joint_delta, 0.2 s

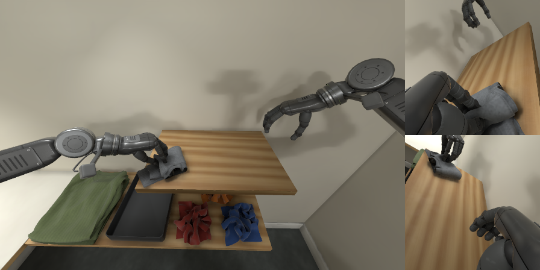R joints 88 62 -59 92 117 -82 -34, 450 -259 453, 5 13 -99, 34 93 14, 70, tips 14 4 124, 21 89 125, 4 89 126, -13 89 122, -27 89 109. L joints 100 71 -97 123 117 -31 -26, 405 140 371, 19 -38 -91, -40 81 -43, 4, tips 17 -35 125, 22 -54 127, 4 -55 126, -13 -47 122, -28 -49 109. Torso joints 399. Base. Head 0 35. Camera 79 0 707, 81 0 -58, 0 -100 0

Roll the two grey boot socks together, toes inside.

R500500500500500500500501t500500500i500500500m500500500r500500500l499502499 L462528512507542530436496t500478492i498514495m501506497r500500500l500500500 B500500500
